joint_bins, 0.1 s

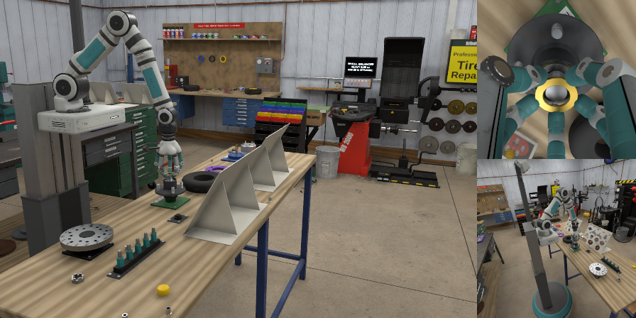R joints -14 38 122 1 20 -71, 472 107 140, 0 0 -100, 10 100 0, 37, tips 0 -28 146, 26 -8 146, 16 21 147, -15 20 146, -24 -8 146. Torso joints 936. Base. Camera 1410 -1301 670, -38 88 -27, 92 40 1

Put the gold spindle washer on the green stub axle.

128 129 128 128 128 128 35 128 128 128 128 128 128 128 128 128 128 128 128 128 128 128 128 128 128 128
